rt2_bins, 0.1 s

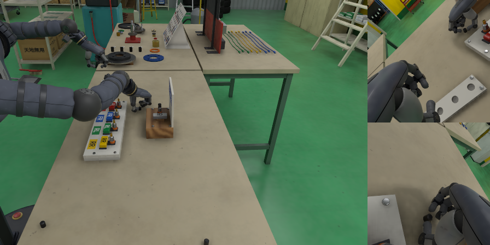R 574 190 1, 5 3 -100, 77 63 6, 9, tips 17 29 106, 18 65 107, 6 43 74, -10 40 66, -21 39 60. L 401 419 123, 5 -1 -100, -96 26 -6, 14, tips 17 -27 106, 18 -67 108, 7 -44 74, -10 -40 66, -21 -39 60. Base. Camera 478 -925 621, 22 82 -52, 97 -24 3

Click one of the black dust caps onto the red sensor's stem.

0 128 128 128 128 128 128 239 128 128 128 128 126 128 128 128 128 128 128 128 128 128 128 128 128 128 128 128 128 219 128 128 128 128 128 128 128 128 128 128 128 128 128 128 128 128 128 128
